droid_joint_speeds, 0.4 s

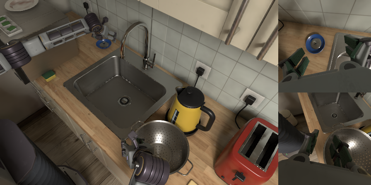R joints 7 55 21 117 -82 98 -26, 481 -363 361, 26 61 -75, 83 -54 -15, 46. L joints 84 13 -67 32 -138 71 48, 904 284 297, 51 28 -81, 48 -88 0, 112. Torso joints 354. Camera 282 -586 1061, 45 42 -79, 69 -73 1

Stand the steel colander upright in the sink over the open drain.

[0.50, 0.50, -0.75, 0.18, -0.37, 0.10, 0.13, 0.59, 0.00, 0.00, 0.00, 0.00, 0.00, 0.00, 0.00, 0.00, 0.002]
